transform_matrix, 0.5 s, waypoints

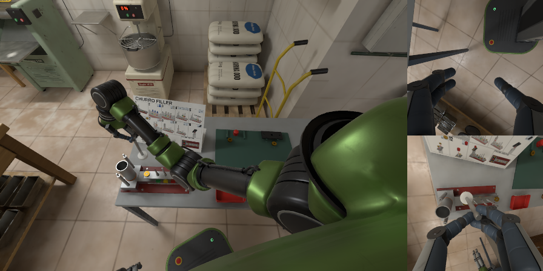R 591 44 1151, -10 -22 -97, -42 -88 25, 0, tips 0 -9 143, 12 10 147, -12 -3 141. L 139 217 892, 27 -2 -96, -96 7 -27, 70, tips 0 44 145, 12 -43 147, -12 -43 147. Base. Head -28 54. Camera 97 -33 1731, 51 -27 -81, -47 -88 0
right matrix: 0.904 -0.416 -0.102 0.591 -0.429 -0.875 -0.224 0.044 0.004 0.247 -0.969 1.151; gripper: 0.000; thumb: 0.000 -0.009 0.143; index: 0.012 0.010 0.147; middle: -0.012 -0.003 0.141
left matrix: -0.076 -0.959 0.271 0.139 -0.997 0.073 -0.020 0.217 0.000 -0.272 -0.962 0.892; gripper: 0.070; thumb: 0.000 0.044 0.145; index: 0.012 -0.043 0.147; middle: -0.012 -0.043 0.147
base: 0.000 0.000 0.000
head: -0.487 0.949

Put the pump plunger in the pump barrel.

right matrix: 0.912 -0.403 -0.077 0.585 -0.409 -0.882 -0.232 0.147 0.025 0.243 -0.970 1.171; thumb: 0.000 0.010 0.133; index: 0.012 -0.016 0.133; middle: -0.012 -0.011 0.137
